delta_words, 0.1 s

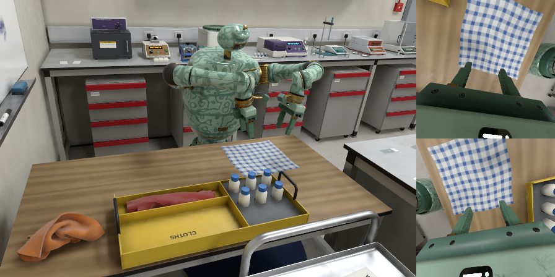R 181 514 1116, 20 98 8, 33 1 -94, 61. L 340 517 1170, -21 98 -7, -35 -1 94, 61. Base. Camera 1462, 2 44 90, 100 -5 0

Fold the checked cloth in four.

R left 2 down 7 away 2 tipleft 1 close 4 L right 1 down 7 away 3 tipaway 0 close 4 B500500500
